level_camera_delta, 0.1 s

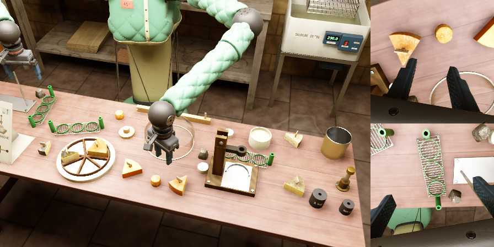R -673 868 1186, 0 100 0, -100 0 6, 110. L -72 946 809, -1 100 0, -72 0 69, 44. Base. Camera 1093, 0 69 72, 100 -1 0

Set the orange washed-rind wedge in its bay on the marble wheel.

R500500500500500500500 L538510482500495500500 B500500500
